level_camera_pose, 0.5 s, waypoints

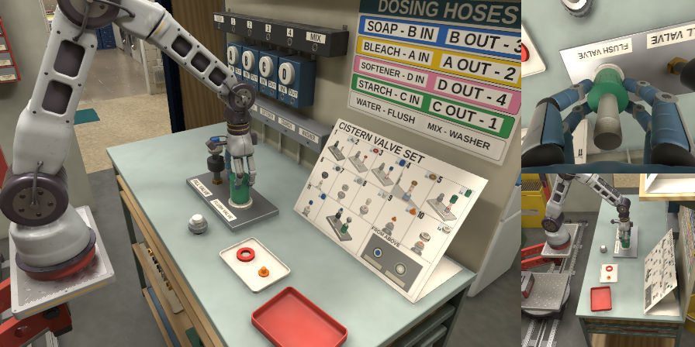R -60 515 883, 0 100 0, -40 0 92, 41, tips 18 -29 146, 18 28 146, -18 28 146, -18 -28 146. Camera 621, 0 49 87, 100 0 0
R485629471500600500460500592041t500500500i500500500m500500500r500500500

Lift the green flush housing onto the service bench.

R485628471500600500400500499026t500512497i500481495m500481495r500520494
